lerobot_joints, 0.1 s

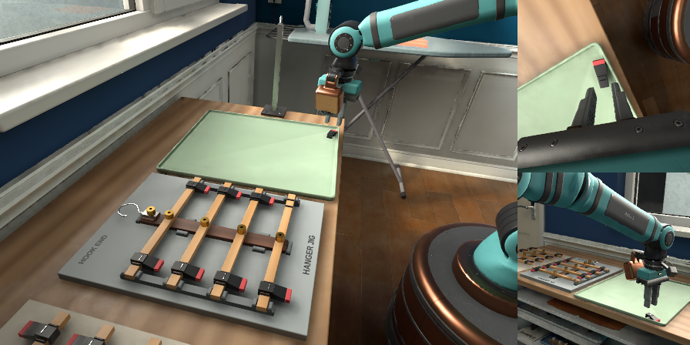R joints 18 0 112 0 68 -86, 609 -174 61, 0 0 -100, -93 37 0, 25. Base. Camera 738 764 467, 7 -83 -55, -99 -12 4
{"j1.pos": 17.6, "j2.pos": 0.4, "j3.pos": 112.0, "j4.pos": 0.0, "j5.pos": 67.6, "j6.pos": -86.0, "grip.pos": 22, "forward.pos": 0.0, "left.pos": 0.0, "turn_left.pos": 0.0}

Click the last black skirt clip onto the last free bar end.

{"j1.pos": 17.6, "j2.pos": 0.8, "j3.pos": 113.2, "j4.pos": 0.0, "j5.pos": 66.0, "j6.pos": -86.0, "grip.pos": 22, "forward.pos": 0.0, "left.pos": 0.0, "turn_left.pos": 0.0}
